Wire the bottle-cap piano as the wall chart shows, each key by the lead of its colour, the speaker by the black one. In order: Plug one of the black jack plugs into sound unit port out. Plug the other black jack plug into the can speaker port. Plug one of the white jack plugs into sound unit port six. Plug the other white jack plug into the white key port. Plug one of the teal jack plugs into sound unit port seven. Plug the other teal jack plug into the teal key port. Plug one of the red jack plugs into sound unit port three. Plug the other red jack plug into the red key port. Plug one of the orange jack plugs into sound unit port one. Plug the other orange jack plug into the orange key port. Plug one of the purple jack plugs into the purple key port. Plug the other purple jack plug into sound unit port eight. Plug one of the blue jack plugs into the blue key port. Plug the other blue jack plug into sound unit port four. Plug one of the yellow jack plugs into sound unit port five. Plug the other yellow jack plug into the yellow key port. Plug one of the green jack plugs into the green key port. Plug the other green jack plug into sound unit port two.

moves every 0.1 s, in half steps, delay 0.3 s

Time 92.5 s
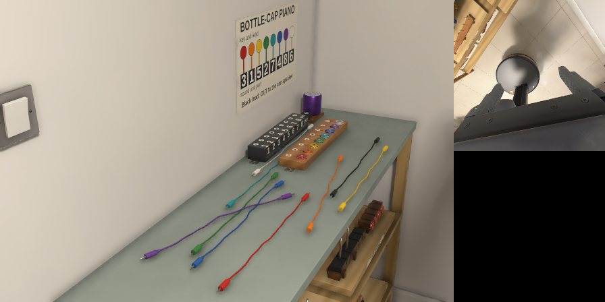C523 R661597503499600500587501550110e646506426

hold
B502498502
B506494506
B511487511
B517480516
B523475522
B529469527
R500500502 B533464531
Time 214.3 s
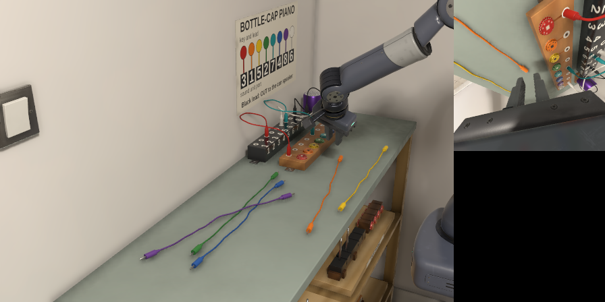C523 R573642590515583553424476560020e623540527

R512520502512480470500
R512520502512480472500
R510518502511482474500
R506510499507488483500
hold
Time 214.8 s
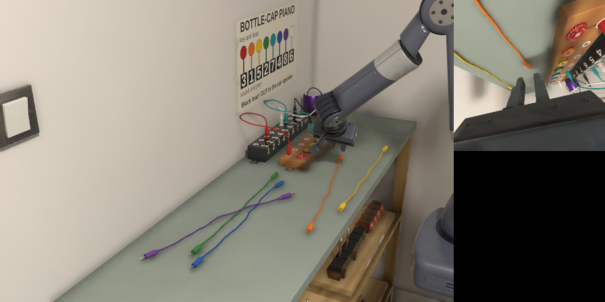C523 R577647591525570567409493542020e615543529

hold
hold
hold
hold
R504500503
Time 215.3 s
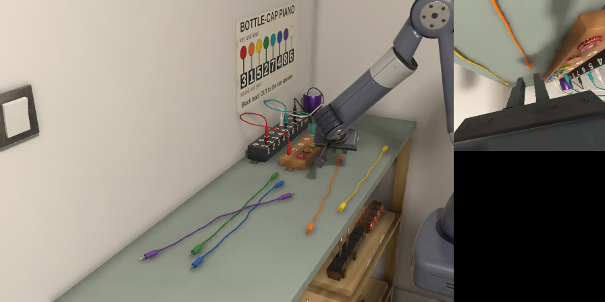C523 R578649591527564572406500535020e610544529

hold
hold
hold
R507516518
R511532535500502500500
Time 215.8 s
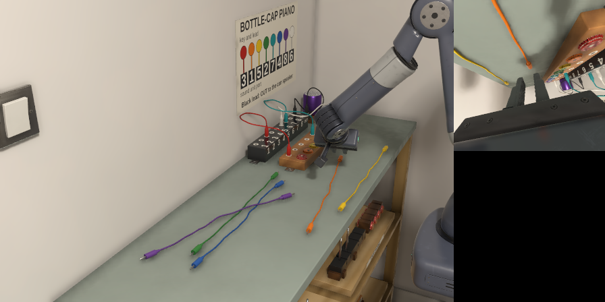C523 R578649591527564572406500535020e610544529

R513536537
R510530531
R509528524
R507524516
R504514509
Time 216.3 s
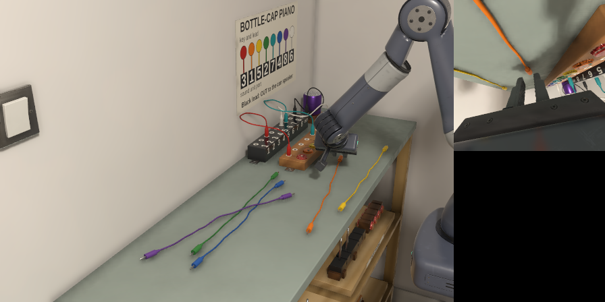C523 R580656597528564572407500536020e606547534

hold
hold
R502500500500500500480
hold
hold
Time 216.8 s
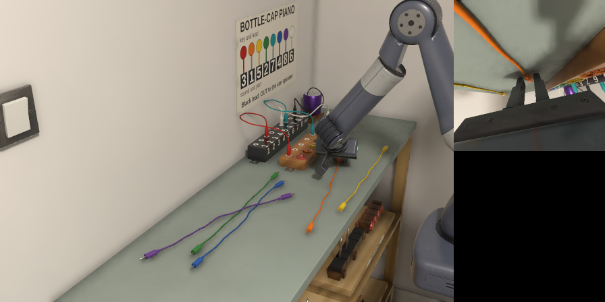C523 R581660601527564572407500536020e603549538

hold
hold
hold
R507476507497506505500
R513452517495512513500
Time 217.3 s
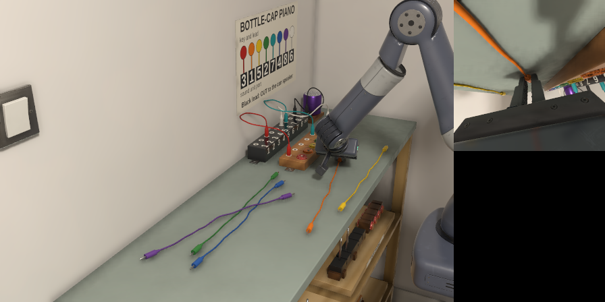C523 R581660601527564572407500536010e603549538

R520444524494516521500
R524446531493518523500
R527446538491520525500
R527450540491522527500
R528452542493522527500
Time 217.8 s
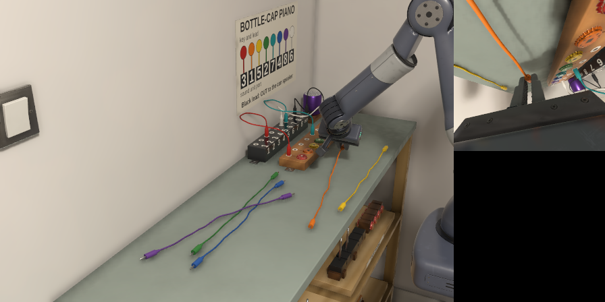C523 R584650605526570566411491545010e612545536

R528452542493522527500
R523454537491522527500
R513460527491522527500
R494466509491522527500
R475470491491524527500
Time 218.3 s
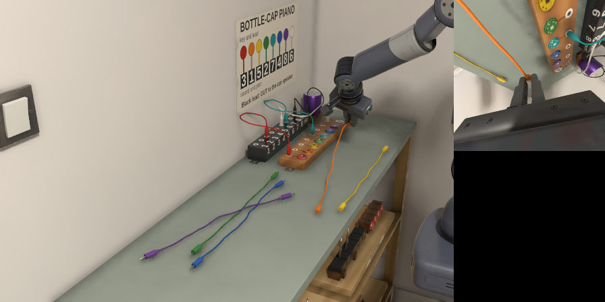C523 R591637616519582555427475563010e626540534

R457476473491524527500
R445482460492522529500
R440484455492520529500
R437482457490520529500
R437482457490522529500
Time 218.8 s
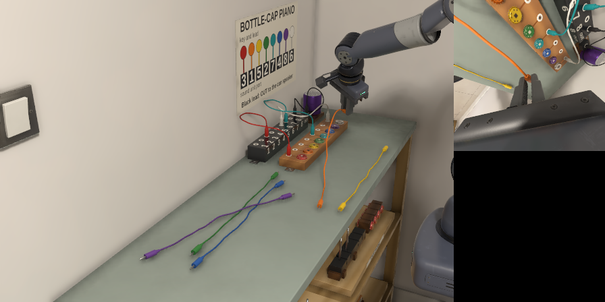C523 R584629614508590543450466580010e630539532

R438482455490522529500
R437482457490522529500
R437484461490522529500
R436488473491522527500
R433494487491520527500
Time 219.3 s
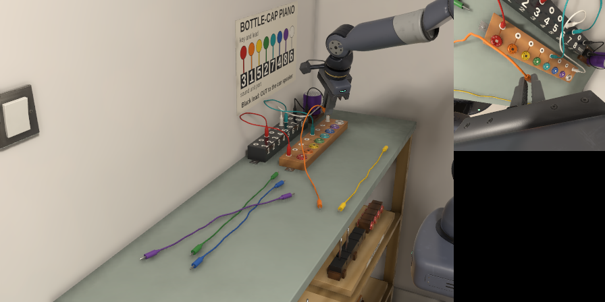C523 R567624602491593536478463590010e630539528

R433502501490520529500
R430508514490522529500
R428510522490522529500
R427512526492522529500
R431512527492522529500
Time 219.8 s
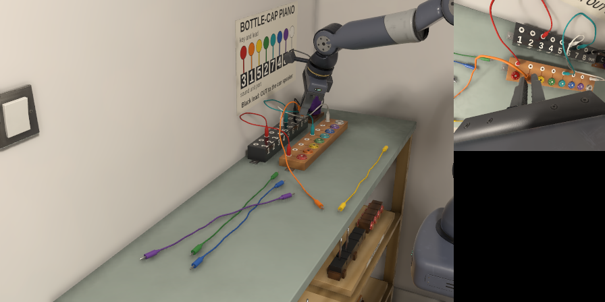C523 R549622597474592530506471595010e627539529

R431514527492522529500
R438522524492522529500
R447532522492520529500
R459544520493518527500
R470552516493518523500
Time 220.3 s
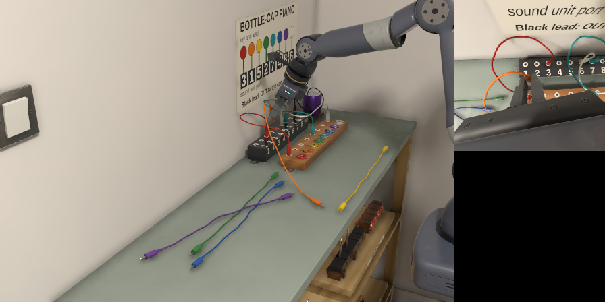C523 R529626604457585530533484593010e616544537

R482556511494514517500
R491550506498508512500
R497530504499504506500
hold
R502500498
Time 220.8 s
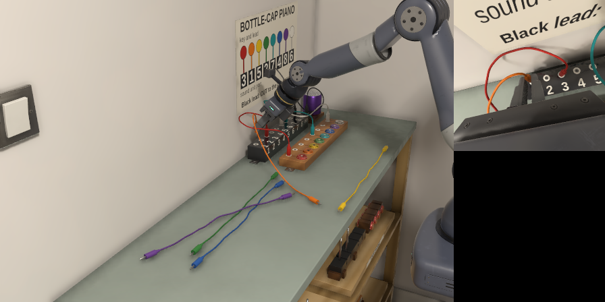C523 R519640608445578532549499587010e608549544

hold
hold
R502502500
R502508500
R500512498
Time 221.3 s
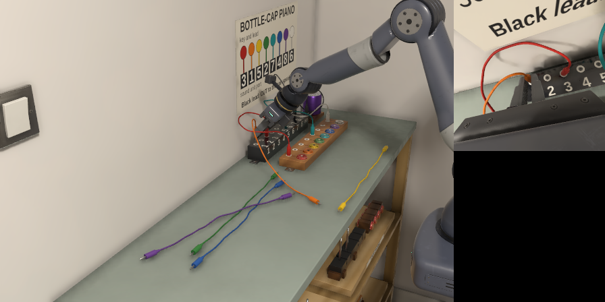C523 R519642608445577532550500586010e607550546

R500514498
R502514498
R502514500
R502512500
hold
